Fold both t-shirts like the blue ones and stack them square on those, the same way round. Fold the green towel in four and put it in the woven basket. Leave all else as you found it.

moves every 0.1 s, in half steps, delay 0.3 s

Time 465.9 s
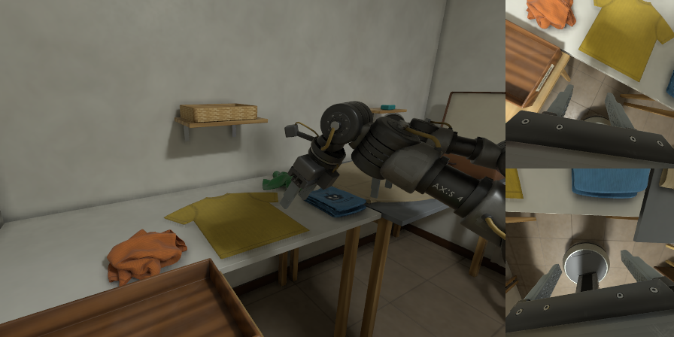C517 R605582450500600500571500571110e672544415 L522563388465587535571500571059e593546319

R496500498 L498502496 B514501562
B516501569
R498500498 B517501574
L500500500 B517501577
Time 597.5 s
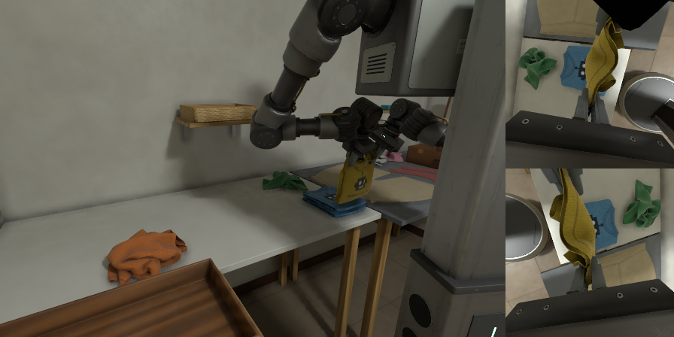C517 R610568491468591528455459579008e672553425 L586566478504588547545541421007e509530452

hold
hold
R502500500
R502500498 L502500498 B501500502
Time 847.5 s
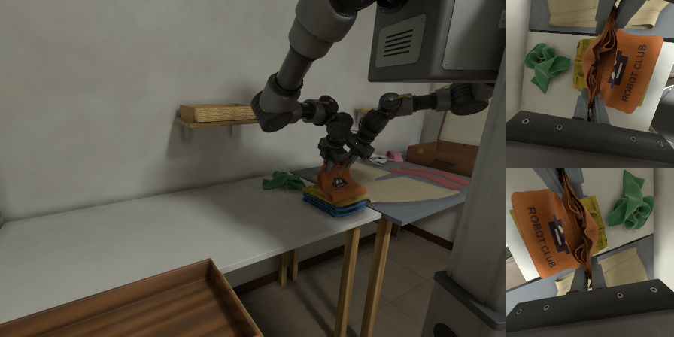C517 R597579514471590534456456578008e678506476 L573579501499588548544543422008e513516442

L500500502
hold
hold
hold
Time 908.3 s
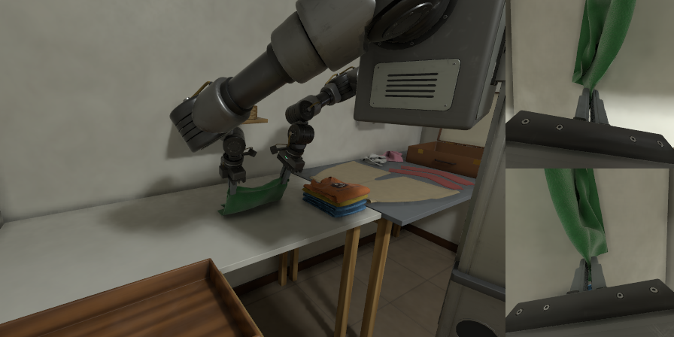C517 R529588499474594524454466582008e588495520 L480588472493594534546534418005e472514388

R500456500e500456500 L500458500e500458498
R500460500e500460500 L500460500e500458498
R500472500e502468498 L500470500e502464498
hold
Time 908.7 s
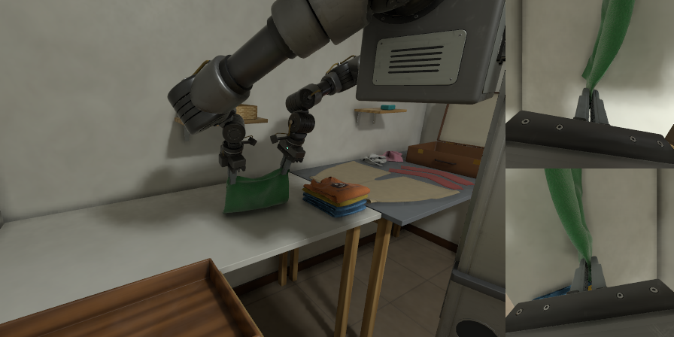C517 R529579499475594524454466582008e588486520 L480580472493594534546534418005e472505388

hold
hold
hold
hold
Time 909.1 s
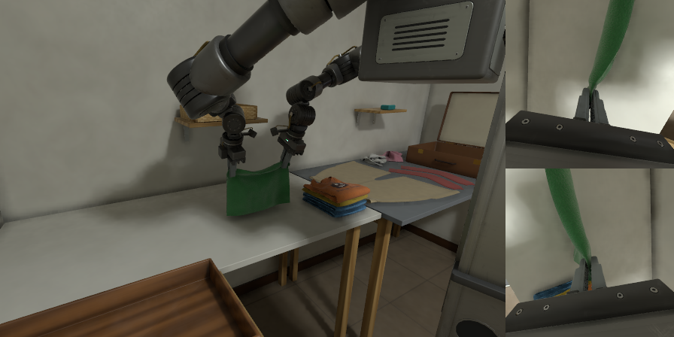C517 R529575499475594524454466582008e588482519 L480575472493594534546534418005e472501388

hold
hold
R500498500
R500498500
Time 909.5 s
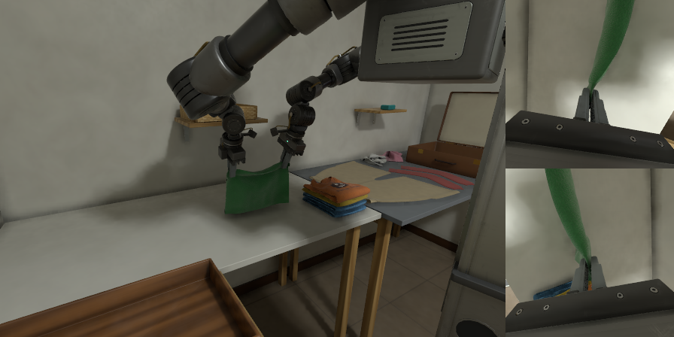C517 R529575499475594524454466582008e588482519 L480575472493594534546534418005e472501388

hold
hold
hold
hold
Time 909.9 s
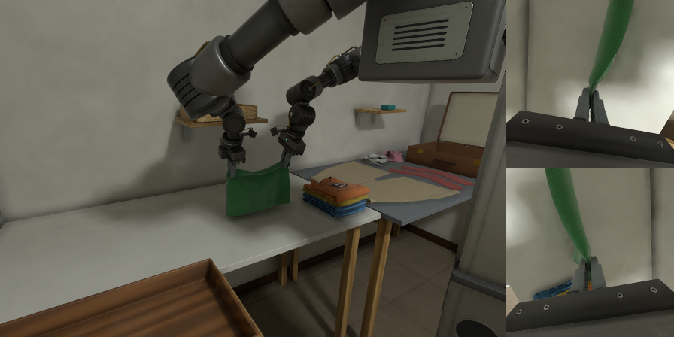C517 R529575499475594524454466582008e588482519 L480575472493594534546534418005e472501388

hold
hold
hold
hold
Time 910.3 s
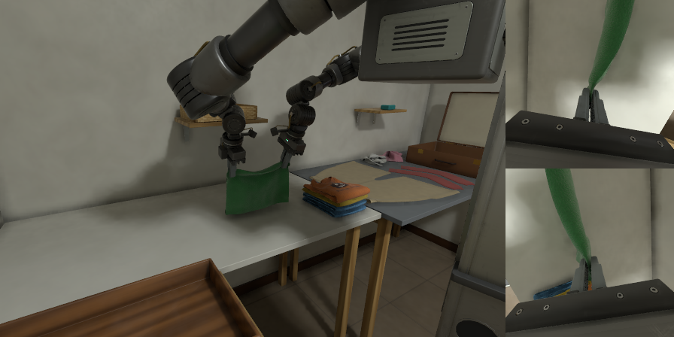C517 R529575499475594524454466582008e588482519 L480575472493594534546534418005e472501388

hold
hold
hold
hold
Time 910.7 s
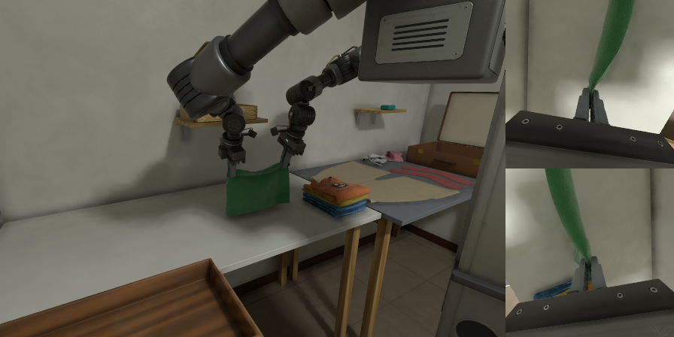C517 R529575499475594524454466582008e588482519 L480575472493594534546534418005e472501388

hold
hold
hold
hold
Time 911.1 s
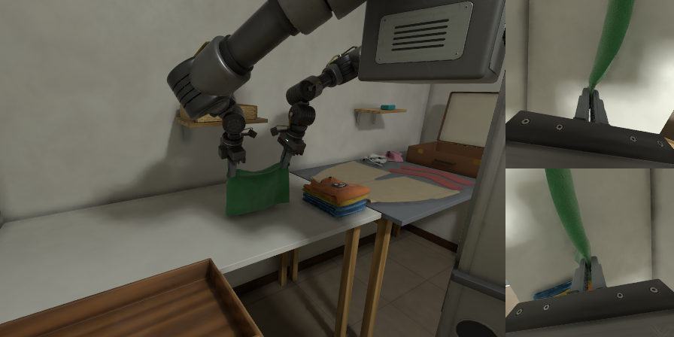C517 R529575499475594524454466582008e588482519 L480575472493594534546534418005e472501388

R505506490502500502500 L505508492504500502500
R510514479506500503500 L510516481506500503500
R517526468508500505500 L518528470510500505500
R519530462511500507500 L519534466511500507500
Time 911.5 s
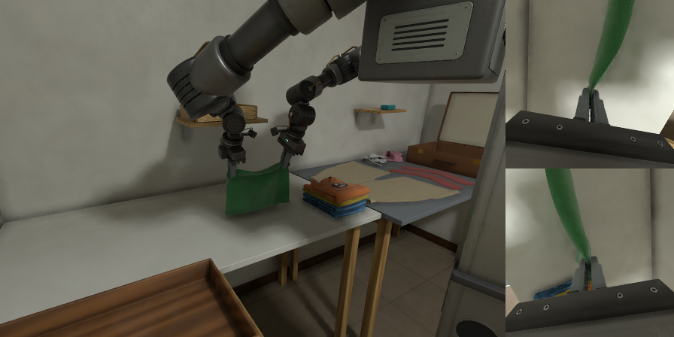C517 R529575499474594524454466582008e588482519 L480575472493594534546534418005e472501387

R521538460 L519542464
R519540464502500502500 L517542466502500500500
R518546470498500498500 L516544471498500498500
R518548472e501528484 L516546473496500498500
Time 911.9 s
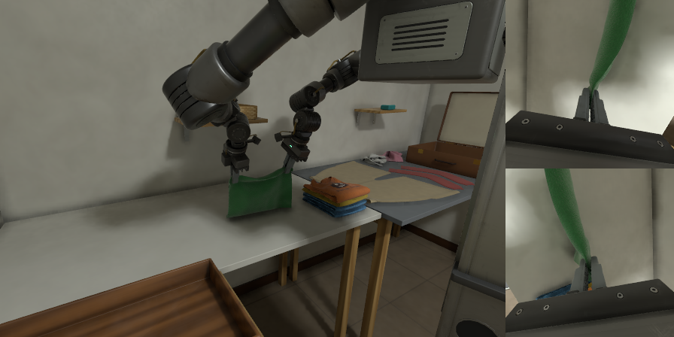C517 R532580492471591529455460580008e587489516 L484581466489591539545540420005e472507378

R516548473496500498500 L516546473496500498500
R516548471494500497500 L518548470494500497500
R518548470492500495500 L516548471492500495500
R516546471490500495500 L516548473492500495500
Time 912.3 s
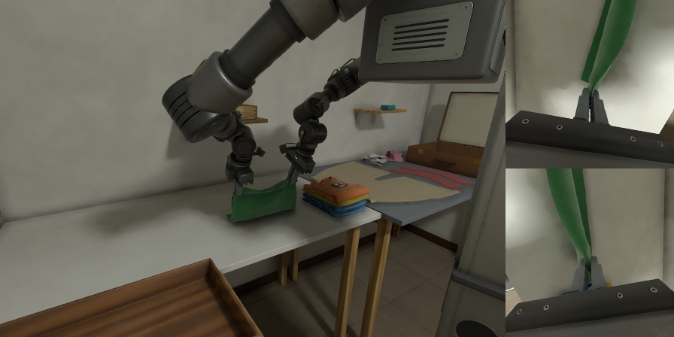C517 R536590486472592528454461580008e588495512 L487590460490592538545538419005e474511374

R516548471488500495500 L514546473490500495500
R516548473487500493500 L516548471487500493500
R516548471485500493500e501522486 L516548471485500491500
R516546471485500491500 L516546473485500491500
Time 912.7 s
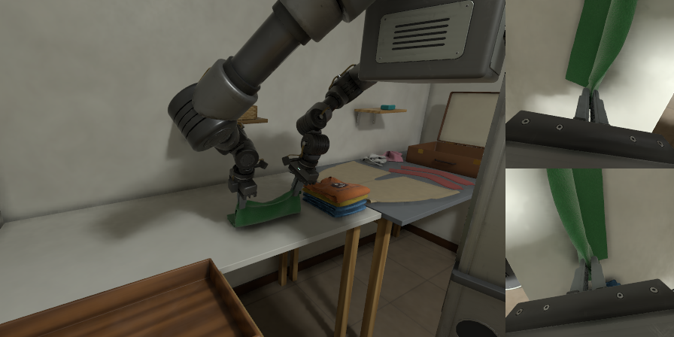C517 R539600480475594522453468583008e589501509 L490600454493594532547532417005e477515373

R517546468483500489500 L516544471483500491500
R517542468481500490500 L517540468483500489500
R516532473483500493500 L516532473485500491500
R512520479488500495500 L512520479487500493500
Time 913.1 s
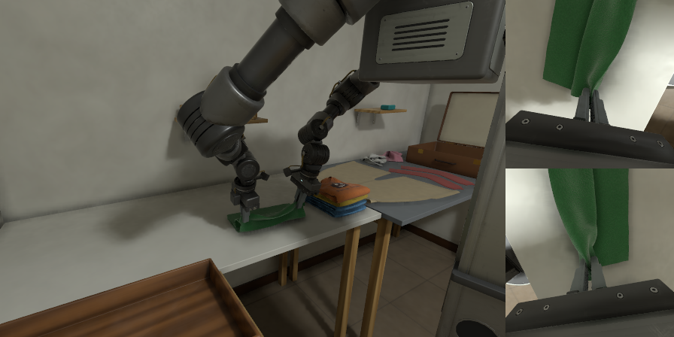C517 R542610474481597513452479585008e589506506 L493610448499597523548521415005e481518376

R507510489494500497500 L507510487
hold
hold
R500500498
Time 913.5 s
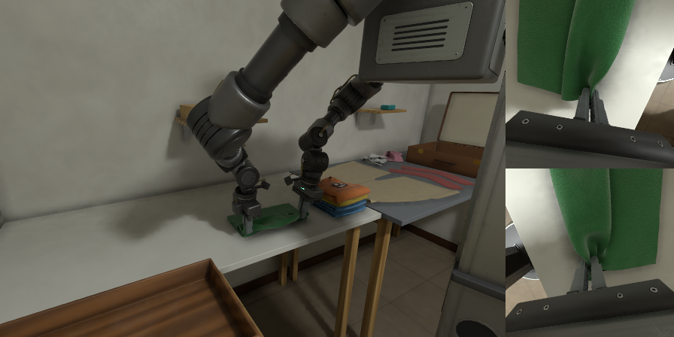C517 R545615469486599503451490587008e590509504 L496616443504599514549510413005e483519378

hold
hold
R502502498 L501502494
R502502496 L503502490
R505502492 L507502485
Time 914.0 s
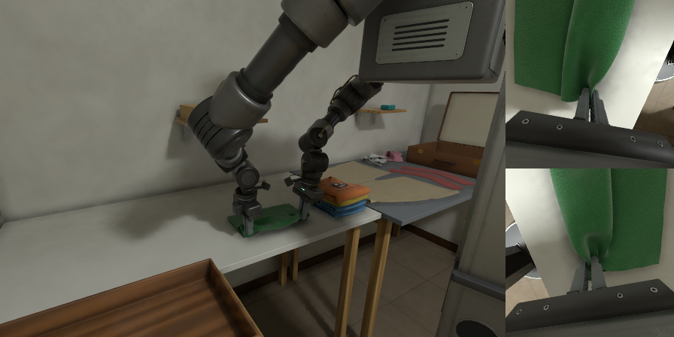C517 R545616469486599503451490587008e590509504 L496616443505599514549510413005e483519378

R505500490498502498500 L508502481498502500500
R507500487 L510504479
R505500490500502500500 L510504479498502500500
R505502492 L509504483
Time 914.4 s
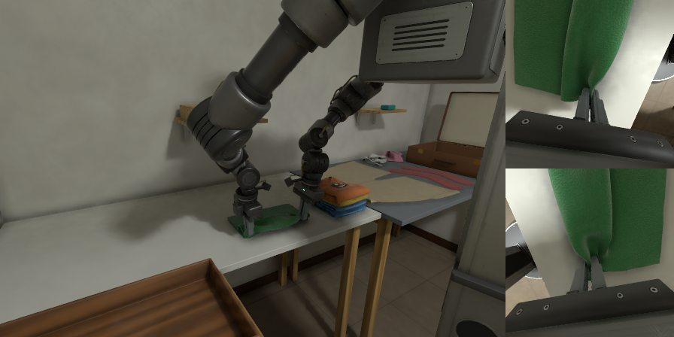C517 R545616468486599503451490587008e591510503 L497616441504599514549510413005e483520376

R503502494 L505504488
L503504492
hold
hold
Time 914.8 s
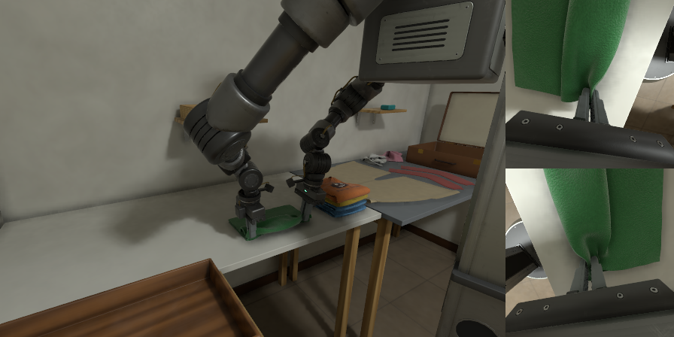C517 R546616466486599504452490587008e591511503 L499616438504599514548510413005e482520373

L500502498
hold
R502498496498500498512 L501500494498502500515
R505496492 L505498488
R509494485498500500526 L508496481500500500531
R510494481e498498498 L510496479
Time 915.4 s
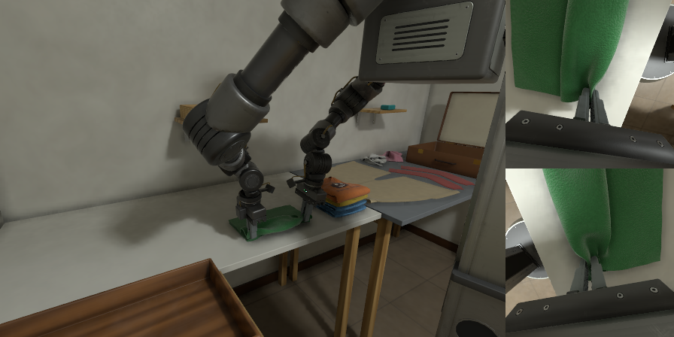C517 R547616466486599504452490587008e591511503 L499616437504599514548510413005e482520373

R512494477500502500519 L512494477500500500526
R512494475 L516496475
R514496475500500500512 L514496473500500500512
R514496475 L514496475
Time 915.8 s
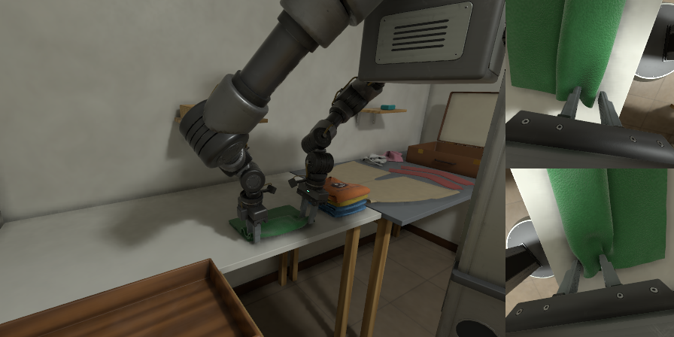C517 R548615463486599503452491587043e591510503 L501615434504599514548510413043e481521369

R512498481 L510496481
R505498490 L505500490
hold
hold
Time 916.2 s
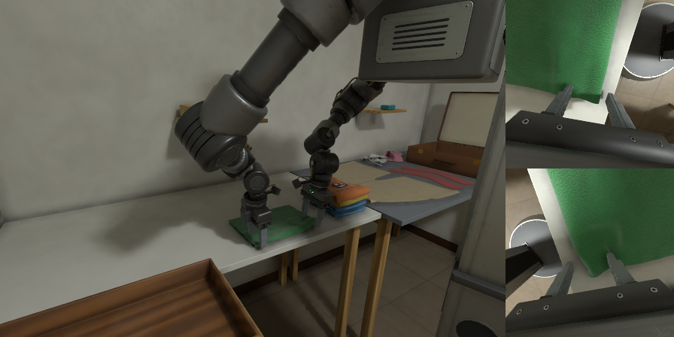C517 R551614458486599503452491588062e591512501 L504614429504599514547510412062e481521364

hold
R500476502500498500500 L500476502500498500500e488488505
R498454504502494500503 L502452504500494498503
R493452507502484500500 L504448504500486498500
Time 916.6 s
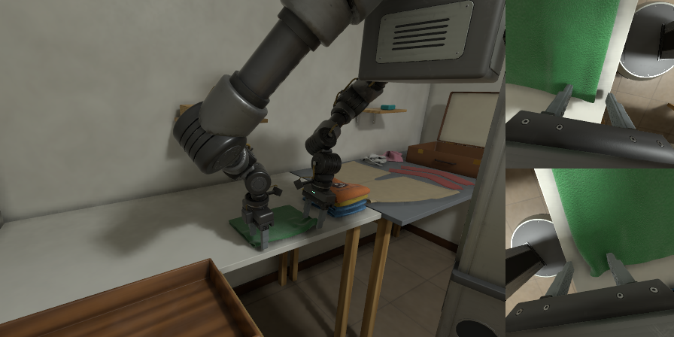C517 R551614457486599503452491587062e591512501 L504614428504599513547510412062e481522364

R487466509500476498500 L508462503500476498500
R479476516500470498500 L510476503500470498500
R474482522500466498500 L514484505502466496500
R468488525500464498500 L518490504502466496500
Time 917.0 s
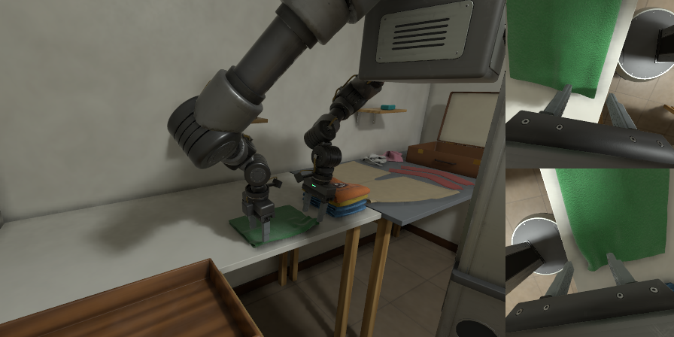C517 R551606458486599503446490584065e589507505 L505606429504599514553510416065e478519364

R462490529500464498500e470466507 L522492504502464496503
R461492531500464498503 L524492504502464496500
R459492534498464498504 L525492506502466496504
R457494532498466498500 L527494506502466496500
